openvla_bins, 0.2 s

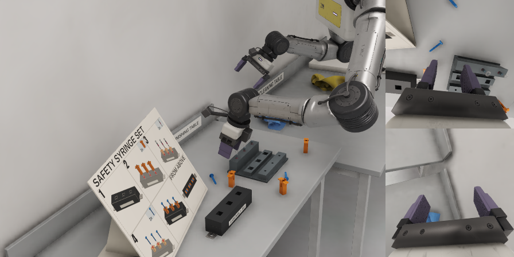R 215 -201 1987, -63 73 27, -67 -68 29, 94. L 112 62 1564, -22 80 56, 51 -40 76, 50. Base. Camera 837, -5 -90 -43

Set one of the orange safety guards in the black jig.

128 128 128 128 128 128 255 128 146 106 130 110 127 137 128 128 128
